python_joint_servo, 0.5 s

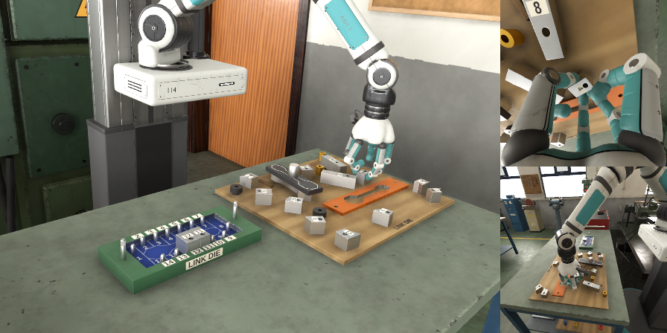R joints -28 46 93 0 42 17, 573 270 38, 0 0 -100, 98 19 0, 17, tips 0 -25 147, 26 -8 108, 7 10 147, -8 10 146, -25 -9 108. Torso joints 741. Base. Camera 1150 -684 457, -68 64 -36, 67 74 6
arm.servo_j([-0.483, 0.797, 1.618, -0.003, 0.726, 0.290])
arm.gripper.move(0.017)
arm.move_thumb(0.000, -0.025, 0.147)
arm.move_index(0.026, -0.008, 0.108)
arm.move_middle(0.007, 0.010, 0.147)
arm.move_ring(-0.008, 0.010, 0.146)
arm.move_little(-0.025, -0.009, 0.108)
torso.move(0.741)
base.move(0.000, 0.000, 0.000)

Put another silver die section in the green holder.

arm.servo_j([-0.465, 0.705, 1.660, -0.003, 0.775, 0.272])
arm.gripper.move(0.003)
arm.move_thumb(0.000, -0.017, 0.142)
arm.move_index(0.026, -0.008, 0.109)
arm.move_middle(0.004, 0.005, 0.143)
arm.move_ring(-0.004, 0.003, 0.142)
